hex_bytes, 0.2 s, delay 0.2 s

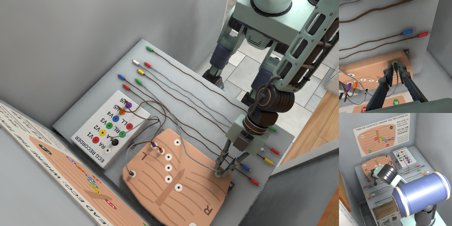R 128 754 128, -36 82 -45, 77 -1 -63, 18. Base. Camera 828, -5 92 39, 100 5 0

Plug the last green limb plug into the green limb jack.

7FB7EC65881383C78ADEF800800800
